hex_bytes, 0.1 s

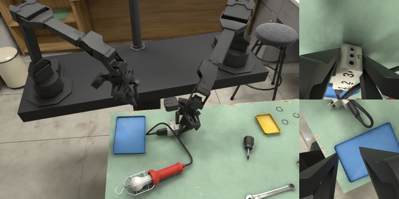R -81 610 577, 33 94 -11, -16 -5 -99, 30. L 85 742 539, -39 91 -16, 20 -8 -98, 24. Camera 760, -3 72 69, 100 4 0

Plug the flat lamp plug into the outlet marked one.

7C57E97DF8008008008C57FE7FE8007DC8297EEB2A
